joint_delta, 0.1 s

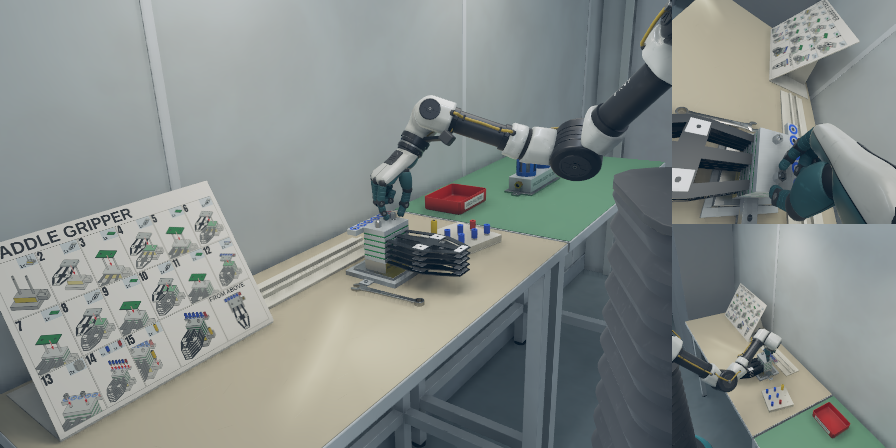R joints 23 35 86 55 -81 -36, 519 -389 979, 0 -2 -100, 81 58 -1, 11, tips 14 29 124, 15 65 125, 7 44 74, -10 41 65, -22 39 59. Torso joints 463. Base. Camera 383 853 1394, 20 -92 -33, -98 -19 -7

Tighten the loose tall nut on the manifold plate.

R620481334578359196499t500500500i501500500m500500500r500499500l500499500 B500500500
